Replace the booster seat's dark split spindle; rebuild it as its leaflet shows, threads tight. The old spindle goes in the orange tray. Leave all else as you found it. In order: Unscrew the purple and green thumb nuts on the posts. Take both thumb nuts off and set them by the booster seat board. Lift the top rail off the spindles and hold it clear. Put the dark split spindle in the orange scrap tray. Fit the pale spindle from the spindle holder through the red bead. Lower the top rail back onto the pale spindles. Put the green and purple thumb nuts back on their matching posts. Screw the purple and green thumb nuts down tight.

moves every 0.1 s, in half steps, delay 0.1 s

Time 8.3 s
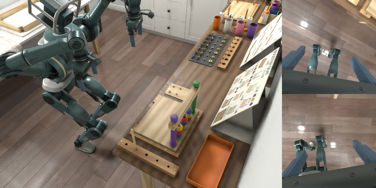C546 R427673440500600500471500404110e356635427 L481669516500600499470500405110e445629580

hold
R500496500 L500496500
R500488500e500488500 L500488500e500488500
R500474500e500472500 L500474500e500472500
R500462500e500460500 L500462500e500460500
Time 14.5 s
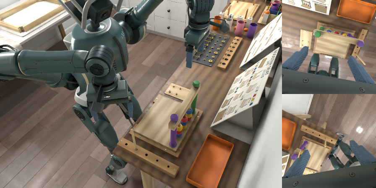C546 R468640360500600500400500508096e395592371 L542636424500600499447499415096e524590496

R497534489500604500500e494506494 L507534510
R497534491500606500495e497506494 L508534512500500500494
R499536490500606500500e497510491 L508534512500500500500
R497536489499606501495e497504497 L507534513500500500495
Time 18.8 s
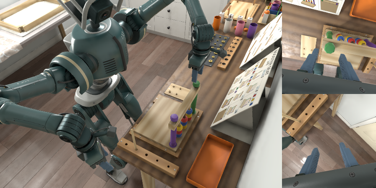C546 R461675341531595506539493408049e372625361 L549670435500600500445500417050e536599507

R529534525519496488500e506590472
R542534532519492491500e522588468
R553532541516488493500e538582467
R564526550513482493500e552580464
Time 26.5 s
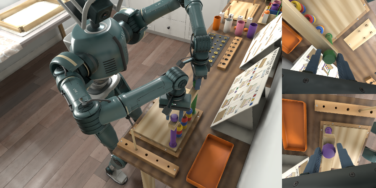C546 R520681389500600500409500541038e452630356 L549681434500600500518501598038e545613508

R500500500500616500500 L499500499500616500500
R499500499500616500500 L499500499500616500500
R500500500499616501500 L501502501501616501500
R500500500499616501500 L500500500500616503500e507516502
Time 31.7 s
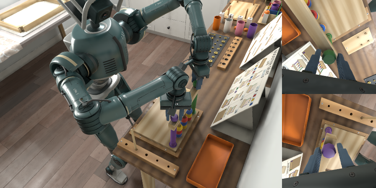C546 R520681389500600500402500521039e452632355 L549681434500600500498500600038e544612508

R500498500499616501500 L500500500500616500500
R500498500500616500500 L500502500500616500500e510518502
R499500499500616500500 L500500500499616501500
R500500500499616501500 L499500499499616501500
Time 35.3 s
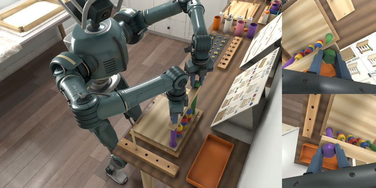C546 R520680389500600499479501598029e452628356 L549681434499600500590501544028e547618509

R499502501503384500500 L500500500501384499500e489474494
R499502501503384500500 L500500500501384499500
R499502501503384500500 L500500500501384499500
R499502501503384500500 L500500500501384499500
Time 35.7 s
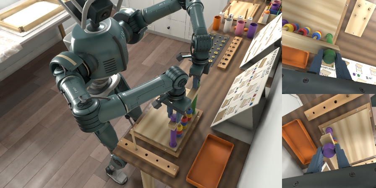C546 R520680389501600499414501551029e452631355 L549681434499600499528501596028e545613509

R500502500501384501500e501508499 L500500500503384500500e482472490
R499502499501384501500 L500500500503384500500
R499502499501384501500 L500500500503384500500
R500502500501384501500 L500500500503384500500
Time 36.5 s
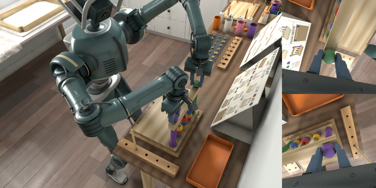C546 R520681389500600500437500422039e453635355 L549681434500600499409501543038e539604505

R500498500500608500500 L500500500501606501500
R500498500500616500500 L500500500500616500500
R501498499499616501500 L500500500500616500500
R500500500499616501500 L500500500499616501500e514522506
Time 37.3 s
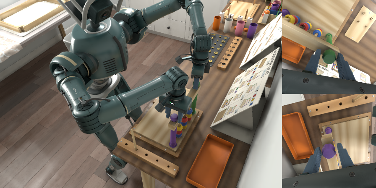C546 R520680389500600500426500568039e452630355 L549680434500600500548500588038e546614508

R500500500499616501500 L500500500499616501500
R500500500499616501500 L500500500500616503500e507518502
R500500500500616500500e494482503 L500500500501616501500
R500500500500616500500 L499500499500616500500
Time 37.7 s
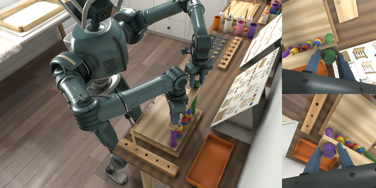C546 R520681389500600500501500600039e452628356 L549680434500600500597500524038e547618509

R500498500499616501500 L500500500499616501500
R501500501499614501500 L500500500499616501500
R500500500500614500500 L500500500499616501500
R500500500500616500500 L500500500500616500500e504512502
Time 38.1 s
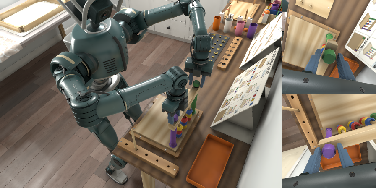C546 R520680389500600500574500567039e452625357 L549680434500600500583500444038e549623509

R500500500500616500500e498478507 L500502500500616500500
R500500500499616501500 L500500500500616500500
R500498500499616501500 L500500500500616503500
R500500500500616500500 L500500500500616503500
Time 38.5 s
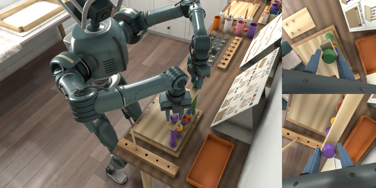C546 R520680389500600500599500490039e451621358 L549680435500600500514500401038e550626509

R500500500500616500500 L500500500499616501500e503510500
R500500500501608501500 L500500500500608500500
R500498500501570501500 L500500500500570500500
R501500499500528500500
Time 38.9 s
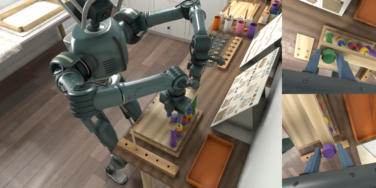C546 R520680389500600500569500427039e451618359 L549680434500600500446500416038e551628509

R500500500
hold
R500500500500492500480 L500500500500492500480
R500500500500452500500 L500500500500454500500
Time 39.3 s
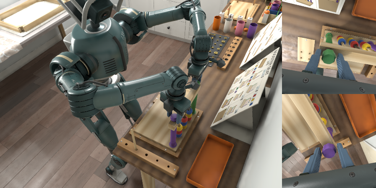C546 R520680389500600500568500427035e451618359 L549681434500600500446500416037e551628509

R500500500500410500500 L500500500500412500500
R500500500500388500500e502512496 L499500499501388499500
R500500500500386500500 L499500499501384499500
R500500500501384499500 L499500499500384497500e494480500
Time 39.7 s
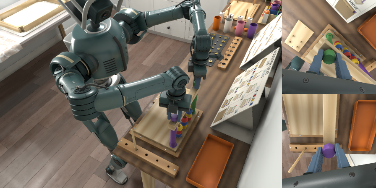C546 R520680389500600500599500490029e451621358 L549681435500600500515500401029e550626509

R500500500501384499500 L499500499501384499500
R500500500501384499500 L499500499501384499500
R500500500501384499500 L499500499500384500500e493480498
R500500500501384499500 L499500499501384499500
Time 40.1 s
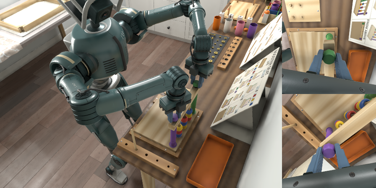C546 R520680389500600499574501567029e452625357 L549681435500600500583500444029e549622509

R500500500501384499500 L499500499501384499500
R500500500503384500500 L499500499501384499500
R499500501503384500500e499510496 L499500499500384500500
R499500501504384499500 L499500499500384497500
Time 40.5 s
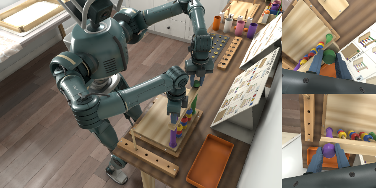C546 R520680389500600499500501600029e452627356 L549681435499600500597501524029e548619509

R499500501503384500500 L499500499500384497500e489476497
R499500501503384500500 L500500500501384499500
R499500501503384500500 L500500500501384499500
R500502500503384500500 L500498500501384499500
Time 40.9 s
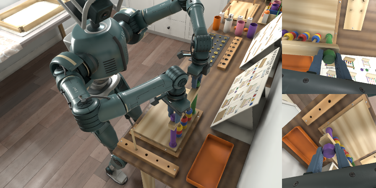C546 R520680389500600499426501567029e452630355 L549680435499600500547501588029e546615509

R499502501503384500500e501508499 L500498500501384499500e485472493
R499502501503384500500 L500498500501384499500
R499502501501384501500 L500498500501384499500
R499502501501384501500 L500498500503384497500
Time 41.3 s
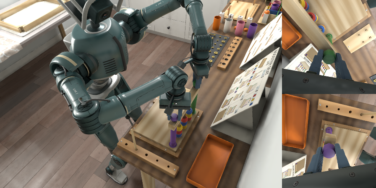C546 R520680389501600499400501490029e452632355 L549680434499600499466501594029e543609508

R499502501501384501500 L500498500503384497500
R499502501501384501500 L500498500503384500500e479470487
R499502501501398501510 L500498500500400500510
R499502501501476501500 L500498500500476500500
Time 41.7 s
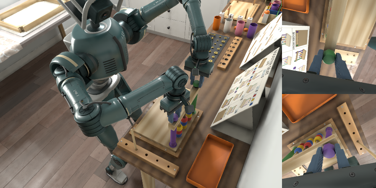C546 R520680389500600500438500422033e453635355 L549680434500600499409501542032e539604506

R500500500501560501500e499490501 L500500500501560501500
R501498499499606501500 L501502501501606501500
R501498499499616501500 L501502501501616501500
R500500500500616500500 L500500500500616500500
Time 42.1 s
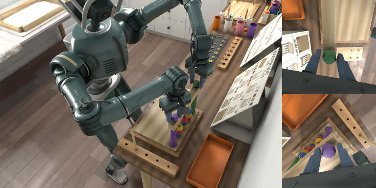C546 R520680389500600500405500470039e453633355 L549680435500600500448500585039e542608507

R500500500500616500500 L499500499499616501500
R500500500499616501500 L500500500499616501500e511520506
R500500500499616501500e497484503 L500500500500616500500
R500500500500616500500 L500500500500616500500
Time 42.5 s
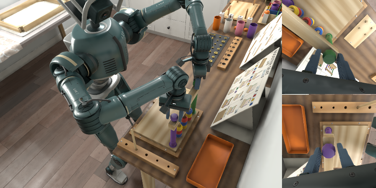C546 R520680389500600500414500550039e453631355 L549680434500600500528500596039e545613508

R500500500500616500500 L500500500500616500500
R500500500499616501500 L500500500499616501500
R500500500499616501500 L500500500499616501500
R500500500500616500500e497482503 L500502500500616500500e507516502
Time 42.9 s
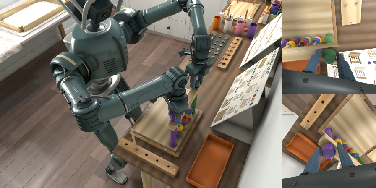C546 R520680389500600500479500598039e452629356 L549680434500600500590500543039e547618509

R500500500500616500500 L500500500500616500500
R501498499499616501500 L499500499500616500500
R500500500499616501500 L500500500501616501500
R500500500499616501500 L500502500501616501500
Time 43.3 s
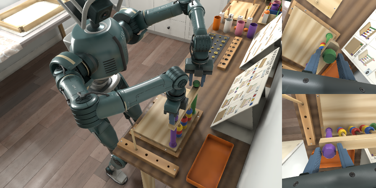C546 R520680389500600500559500581039e452626357 L549680434500600500593500462039e549622509

R500500500500616500500e497482506 L500500500499616501500e504512502
R500500500500616500500 L500500500499616501500
R500498500499616501500 L499500501499616501500
R500500500499616501500 L500500500501616501500
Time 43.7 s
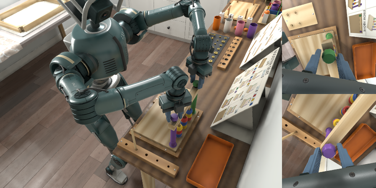C546 R520680389500600500599500511039e451622358 L549680434500600500534500406039e550625509

R501500501500616500500 L500500500500616500500
R500500500500616500500e497478508 L499500499499616501500e503510500
R499498499500608500500 L500500500500608500500
R500498500500570500500 L501500501500570500500
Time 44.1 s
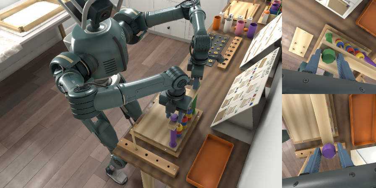C546 R520680389500600500576500435039e451618359 L549680434500600500455500411039e551628509

hold
hold
hold
R500500500500454500480 L499500499500454500479
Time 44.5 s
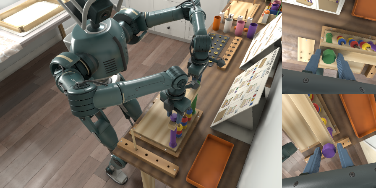C546 R520680389500600500567500426039e451618359 L549680435500600500445500417039e551628509

R500500500500408500500 L500500500500408500500
R500502500500386500500 L500500500501386499500e496482498
R500502500500384500500 L499500499500384500500
R500502500501384499500 L500500500501384499500
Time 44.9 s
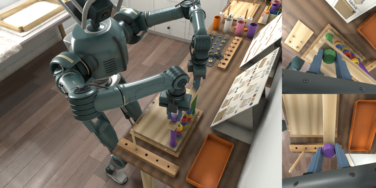C546 R520680389500600500599500490029e451621358 L549680435500600500514500401029e550626509

R500502500501384499500 L500500500500384500500
R500502500501384499500 L500500500501384499500e493480498
R500502500501384499500 L500500500501384499500
R500502500501384499500 L500500500501384499500
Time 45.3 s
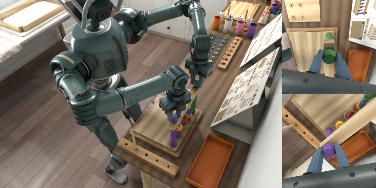C546 R520680389500600500574500567029e452625357 L549680434500600500583500444029e549622509

R500502500501384499500e500510497 L500500500500384500500
R500502500501384499500 L500500500501382499500
R500502500501384499500 L500500500501382499500e490476496
R500502500503384500500 L500500500501384499500
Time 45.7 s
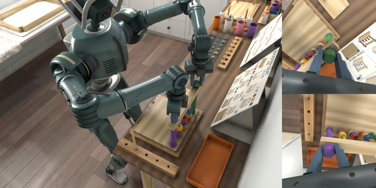C546 R520680389500600499500501600029e452627356 L549680434500600500597500525029e548619509

R501502501503384500500 L500500500501384499500
R500502503503384500500 L500500500501384499500
R499502501503384500500 L500500500501384499500e487474495
R499502501503382500500 L500500500501384499500
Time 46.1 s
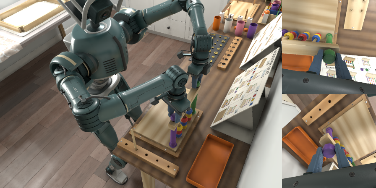C546 R520680389500600498426501568029e452630356 L549680434499600499547501588029e546615509

R499502501504382502500 L500500500501384499500
R499502501504384502500e501508499 L500500500501384499500
R499502501501384501500 L500500500503384500500
R499502501501384501500 L500500500503384500500
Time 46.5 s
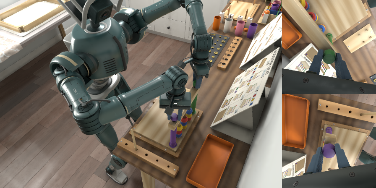C546 R520680389501600500400501490029e452632355 L549680434500600499466501594029e543610508

R499502501501384501500 L500500500503384500500e479470487
R499502501501384501500 L500500500503384500500
R499502501501398501510 L500498500503400500510
R499502501501476501509 L500500500501476501509
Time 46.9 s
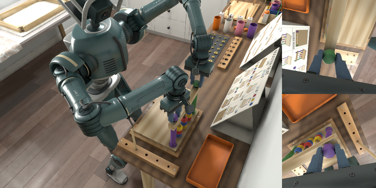C546 R520680389500600500438500422029e453635355 L549680434500600500409500542032e539604506

R499502501500562500500e497492500 L500500500500562500500
R501500499499608501500 L500500500500606500500
R501498499499616501500 L500500500500616500500
R500500500500616500500 L500500500501616501500
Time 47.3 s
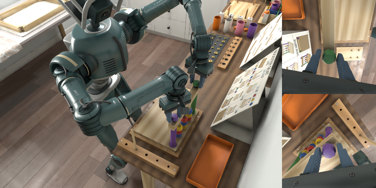C546 R520680389500600500404500470038e453633355 L549680434500600500448500585038e542608507

R500500500500616500500e496486501 L500500500501616501500
R500500500500616500500 L500500500499616501500
R500500500499616501500 L500502500499616501500e511520506
R500500500499616501500 L500500500499616501500
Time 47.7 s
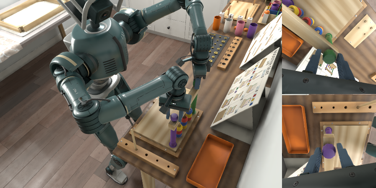C546 R520680389500600500414500551038e452631355 L549680434500600500528500596038e545614508

R500500500500616500500 L500500500500616500500
R500500500500616500500 L500500500500616500500
R500500500500616500500 L499500501500616500500
R500498500499616501500e498482504 L500500500499616501500e507516502
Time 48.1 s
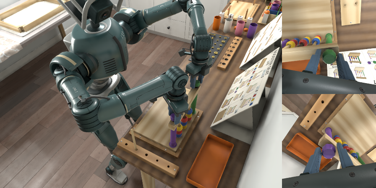C546 R520680389500600500480500598038e452629356 L549680434500600500590500543038e547618509

R500498500499616501500 L500502500500616503500
R500500500499616501500 L500500500500616500500
R500502500500616500500 L500500500500616500500
R500500500500614500500e496482504 L499500499499616501500
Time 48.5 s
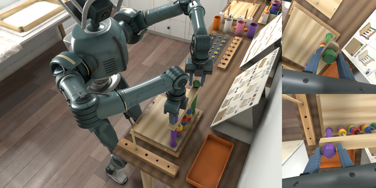C546 R520680389500600500559500581038e452626356 L549680435500600500593500462038e549622509

R500498500500614500500 L499500499500616503500
R500498500499616501500 L500500500500616500500e503510500
R501500501499616501500 L500500500500616500500
R500500500499616501500 L500500500500616500500
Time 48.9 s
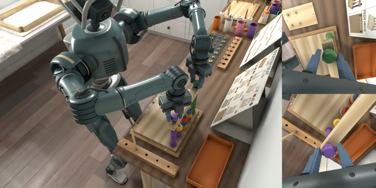C546 R520680389500600500599500511038e451622358 L549680434500600500534500406038e550625509

R500500500500616500500 L500502500500616503500
R500500500500616500500e497478508 L500502500500616503500e504510499
R500500500500608500500 L500500500500608500500
R500498500500570500500 L500498500500568500500
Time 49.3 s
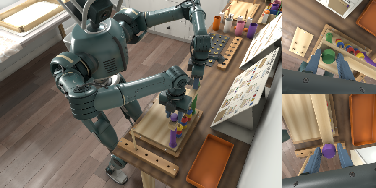C546 R520680389500600500576500435038e451618359 L549680434500600500455500411038e551628509

L500500500500526500500
hold
R500500500500500500500
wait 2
R500500500500454500480 L500500500500454500480
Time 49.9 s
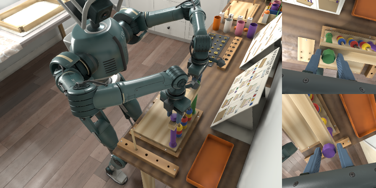C546 R520680389500600500567500426038e451618359 L549680434500600500445500417038e551628509

R500500500500406500500 L500500500500408500500
R500502500500386500500 L500500500500386500500
R500502500501384499500 L499500499500384500500e494482500
R500502500501384499500 L499500499501384499500
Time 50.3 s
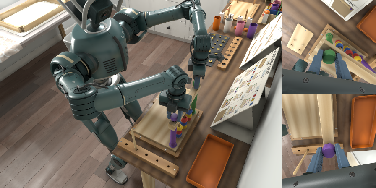C546 R520680389500600500598500479029e451622358 L549680435500600500504500400029e550626509

R500502500500384500500 L499500499501384499500
R500502500500384500500e503510497 L499500499501384499500
R500502500501384499500 L500500500501384499500
R500502500501384499500 L500500500501384499500
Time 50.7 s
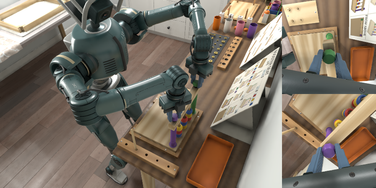C546 R520680389500600500581500559029e452624357 L549680435500600500577500436029e549623509

R500502500501384499500 L499500499501384499500e493480498
R500502500501384499500 L499500499501384499500
R500502500501384499500 L500500500501384499500
R500502500501384499500 L500500500501384499500
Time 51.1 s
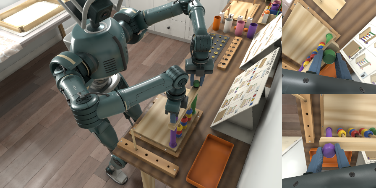C546 R520680389500600500511500599029e452628356 L549680434500600500599500514029e548619509

R500502500501384501500 L500500500500384500500e489476500
R500502500500384500500e503508500 L500500500499384499500
R500502500501384499500 L500500500501384499500
R500502500501384499500 L500500500501384499500
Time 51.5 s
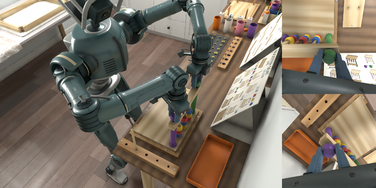C546 R520680389500600500433500575029e452630355 L549680435500600500556500583029e546614508

R500502500500384500500 L501500499500384500500
R500502500500384500500 L500500500500384500500
R500502500501384501500 L500498500501384499500
R500502500501384501500e501506499 L500498500501384499500e482470492
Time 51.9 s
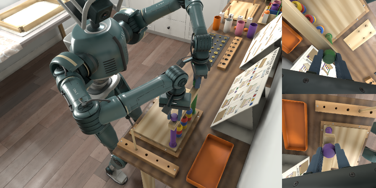C546 R520680389500600500400500501029e453633355 L549680434499600500476500597029e543610507

R499500501501392499500 L500498500500392497500
R499498501501430499500 L501496501500432500500
R500494500 L500492500500474500500
hold
